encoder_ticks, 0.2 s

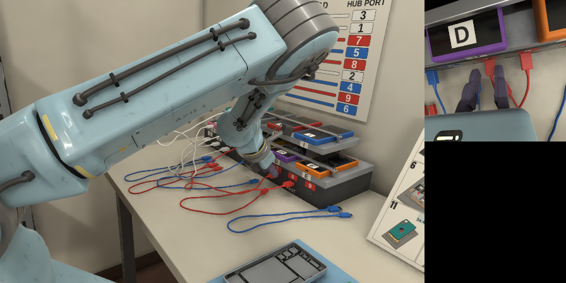R joints 51 62 52 105 75 -57 123, 647 -221 867, 53 -37 -76, -58 -81 -1, 24. Torso joints 530. Base. Camera -95 -330 1213, 88 33 -34, 37 -93 3
2631,2753,2641,3245,2906,1401,3444,24,530,0,0,2048

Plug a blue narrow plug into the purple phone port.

2625,2723,2647,3303,2895,1360,3525,24,530,0,0,2048
